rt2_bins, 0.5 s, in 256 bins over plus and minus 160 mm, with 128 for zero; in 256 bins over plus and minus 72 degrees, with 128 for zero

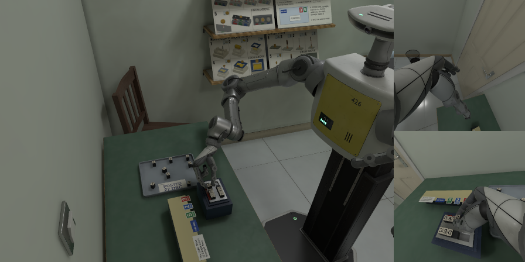R 551 -128 112, -1 71 -70, 98 -14 -15, 3, tips 16 37 134, 17 65 135, 7 48 68, -11 46 60. L 501 378 583, 68 -32 -66, -19 -94 27, 104, tips 9 10 133, 25 -112 135, 6 -113 135, -11 -113 131. Base. Camera 888 542 939, -31 -73 -61, -92 39 0

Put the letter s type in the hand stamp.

0 130 128 125 128 128 128 255 128 128 128 128 128 128 128 128 128 128 128 128 128 128 128 128 128 128 0 128 128 128 128 128 128 128 128 128 128 128 128 128 128 128
